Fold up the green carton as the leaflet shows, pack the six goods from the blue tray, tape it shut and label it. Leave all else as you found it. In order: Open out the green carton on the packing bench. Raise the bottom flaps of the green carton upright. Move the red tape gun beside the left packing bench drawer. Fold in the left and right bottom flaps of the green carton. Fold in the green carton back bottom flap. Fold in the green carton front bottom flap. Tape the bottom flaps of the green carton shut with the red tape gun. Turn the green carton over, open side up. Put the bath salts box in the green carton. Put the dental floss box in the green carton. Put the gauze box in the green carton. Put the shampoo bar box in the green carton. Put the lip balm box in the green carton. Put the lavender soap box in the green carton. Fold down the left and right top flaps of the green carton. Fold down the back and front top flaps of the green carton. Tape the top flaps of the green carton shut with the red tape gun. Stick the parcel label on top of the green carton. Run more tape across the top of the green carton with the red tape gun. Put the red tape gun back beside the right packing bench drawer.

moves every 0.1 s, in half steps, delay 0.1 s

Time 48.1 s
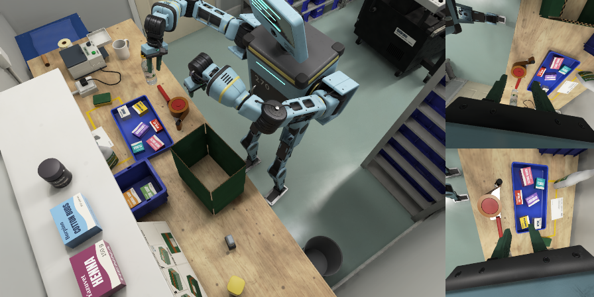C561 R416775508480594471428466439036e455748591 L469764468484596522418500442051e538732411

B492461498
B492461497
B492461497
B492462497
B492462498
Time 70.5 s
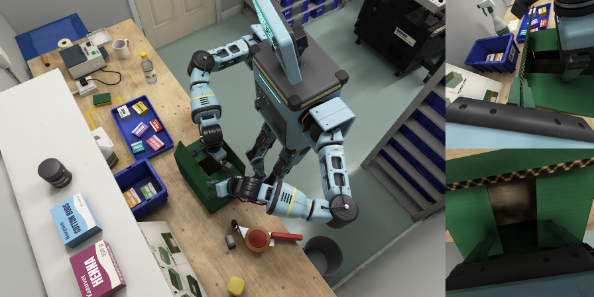C561 R487804402499600500436500577110e476738478 L483787370429561535569553549003e596761331

L507510503486500518500
hold
hold
hold
L503506499500498500515
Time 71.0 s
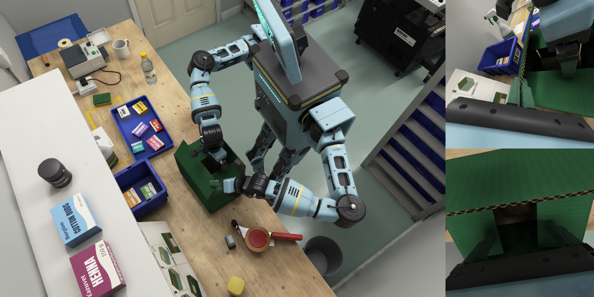C561 R487804402500600500436500577110e476738478 L485788372421554530562566543003e602761331

L506508502502498494535
L510512506507500488500
L514514508513500484514
L517516511519500475500
L521516513523500466500
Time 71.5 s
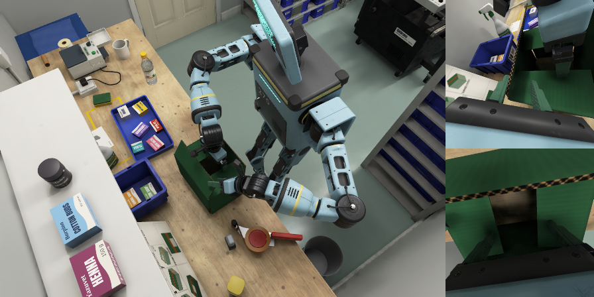C561 R487804402500600500436500577110e476738478 L487790373426559533567557548043e601761331

L518518514524502462500
L517522511527502461500
L515522511527500461500
L511522509525500461504
L508522506527502461500
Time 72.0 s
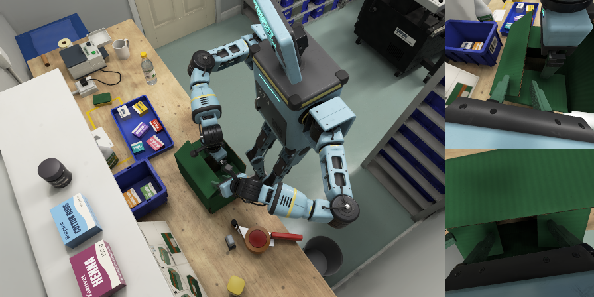C561 R487804402500600500436500577110e476738478 L491793376447570548580521557043e596761331

L505522504527502461500e458500502
L503530503525502461496
L499532502524500464486
L496528498516500476500
L495516496506502490488
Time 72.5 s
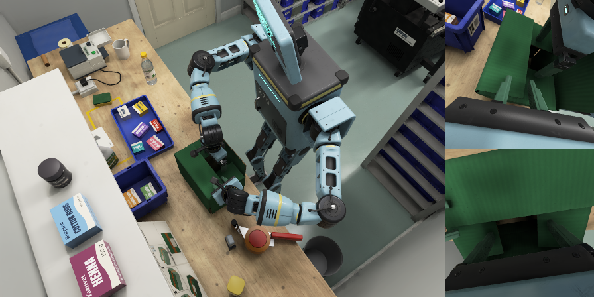C561 R487804402500600500436500577110e476738478 L491798376470570564580482557033e586762332

L493514495
L493514495500500496489
L490514494
L492514494500500496489
L490514494
